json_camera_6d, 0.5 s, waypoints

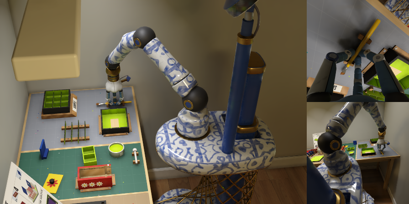R -203 2 2169, 0 80 60, 13 59 -79, 10, tips 0 -17 147, 9 6 148, -9 6 147. Base. Camera 1331, 1 -80 -60
{"arm": {"position": [-0.203, 0.002, 2.169], "rotation": [0.991, -0.076, 0.110, 0.134, 0.593, -0.794], "gripper": 0.010, "thumb": [0.000, -0.017, 0.147], "index": [0.009, 0.006, 0.148], "middle": [-0.009, 0.006, 0.147]}, "base": [0.000, 0.000, 0.000]}

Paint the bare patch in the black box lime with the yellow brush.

{"arm": {"position": [-0.203, 0.003, 2.169], "rotation": [0.991, -0.076, 0.110, 0.134, 0.593, -0.794], "gripper": 0.000, "thumb": [0.000, -0.007, 0.143], "index": [-0.004, -0.002, 0.140], "middle": [0.004, -0.002, 0.140]}, "base": [0.000, 0.000, 0.000]}
